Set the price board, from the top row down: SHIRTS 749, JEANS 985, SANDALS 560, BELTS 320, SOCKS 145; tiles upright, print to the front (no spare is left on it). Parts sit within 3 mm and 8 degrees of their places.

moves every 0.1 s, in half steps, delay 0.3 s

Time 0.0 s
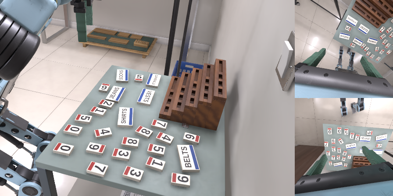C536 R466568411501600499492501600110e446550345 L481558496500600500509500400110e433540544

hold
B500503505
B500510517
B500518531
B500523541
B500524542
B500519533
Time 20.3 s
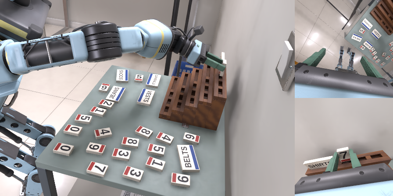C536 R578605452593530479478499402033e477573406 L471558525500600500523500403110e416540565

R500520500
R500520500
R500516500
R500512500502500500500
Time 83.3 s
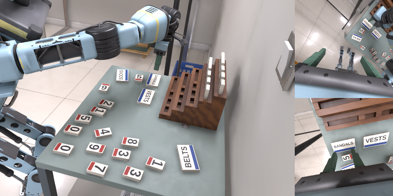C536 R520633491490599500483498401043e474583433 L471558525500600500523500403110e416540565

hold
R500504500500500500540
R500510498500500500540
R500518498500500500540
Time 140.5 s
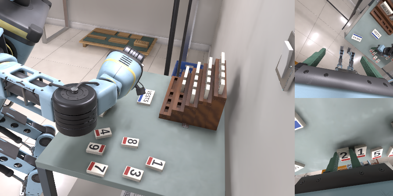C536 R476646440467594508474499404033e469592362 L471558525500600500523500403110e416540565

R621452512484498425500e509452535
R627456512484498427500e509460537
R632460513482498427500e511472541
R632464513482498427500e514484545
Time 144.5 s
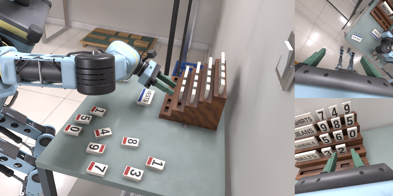C536 R533629445587546481478499402043e477583383 L471558525500600500523500403110e417540565

R376502434511500561500
R374504430511500557500e447500412
R374506430511500557500e441504413
R374510430511500559500e437518417
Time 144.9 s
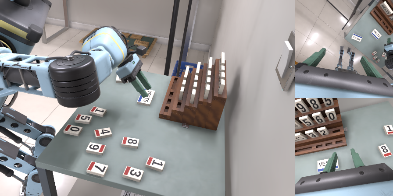C536 R508628433558580486479498402043e469578366 L471558525500600500523500403110e417540565

R374514428511498561500e431530419
R375518426513498565500e423534424
R388520433514498567500
R405524446513498565500
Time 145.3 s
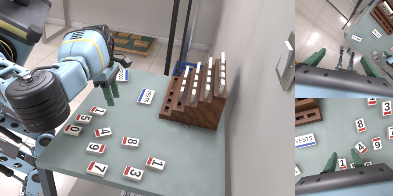C536 R480630417520598493481497402043e456580347 L471559525500600500523500403110e417540566

R435524461510498551500
R462524477507500534500
R481520490503500516500
R494512497
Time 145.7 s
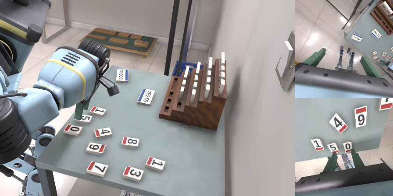C536 R456635403470595503484498401043e439589331 L471558525500600500523500403110e416540566

hold
hold
hold
R500510500
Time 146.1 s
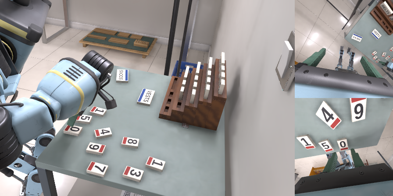C536 R454638401463593505484499401043e437591330 L471558525500600500523500403110e417540566

R500522498500502500500
R500532498
R500538498
R500538500
R500534500
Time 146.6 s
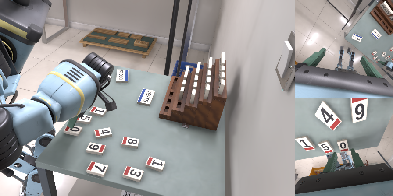C536 R454640401463593505483499401043e437591330 L471558525500600500523500403110e417540566

R500524500
R500516500
hold
R500502500
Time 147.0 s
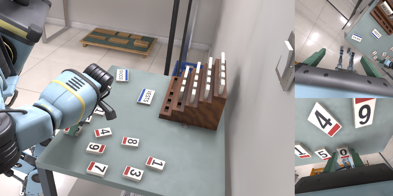C536 R454648401463593505483499401043e437593330 L471558525500600500523500403110e417540566

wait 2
R500502500498500500460
R500502500498500500460
R500502498500500500461
hold
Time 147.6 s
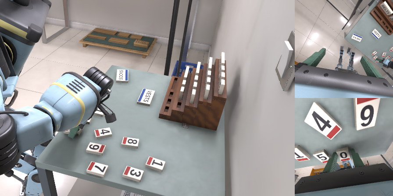C536 R454650401463593505483499401043e437594330 L471558525500600500523500403110e417540566

R500496498
R500482500
R515464507497500492500
R540452517494500476500e521476512 Le500502500
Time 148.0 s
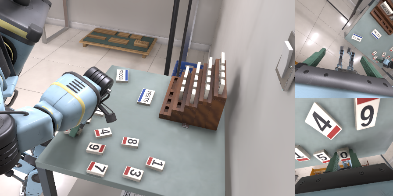C536 R454650401463593505483499401033e437594330 L471558525500600500523500403110e417540566

R571448528491502459500e536466525
R602448540487502443500e551462538
R620454548487500437500e560462549
R627460550489502439500e559468553
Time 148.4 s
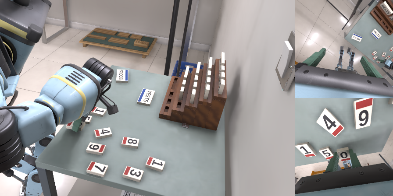C536 R460642403475597502483498402033e442589333 L471558525500600500523500403110e417540565

R631464549489502441500e557474557
R631468549489500443500e553476560
R631472549489500443500e549480562
R630476547489500443500
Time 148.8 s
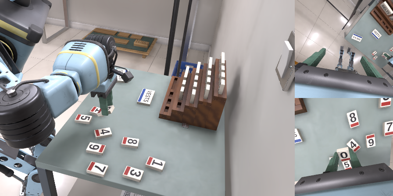C536 R483633412515599494480497402033e452583342 L471558525500600500523500403110e417540565

R630480547489500441500
R626486546489500437500
R610494539489500437500e535512557
R587504529489500445500
